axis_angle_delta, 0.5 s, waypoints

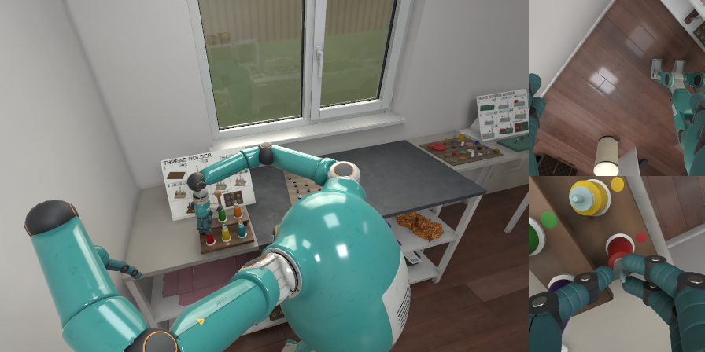R 510 50 105, 0 1 -100, -46 89 1, 7, tips 0 -12 144, 12 13 146, -12 12 146. L 316 484 357, 0 0 -100, 0 -100 0, 126, tips 0 75 145, 12 -74 147, -12 -74 147. Base. Camera -195 528 892, 52 -65 -56, -80 -60 -6

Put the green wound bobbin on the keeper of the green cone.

right position: 0.0 0.1 1.5; rotation: -0.85 -0.36 0.38 0.1; gripper: 3.3; thumb: 0.0 -1.4 0.1; index: 0.0 1.2 0.0; middle: 0.0 1.1 0.1
left position: 0.0 0.0 0.0
base: 0.0 0.0 0.0
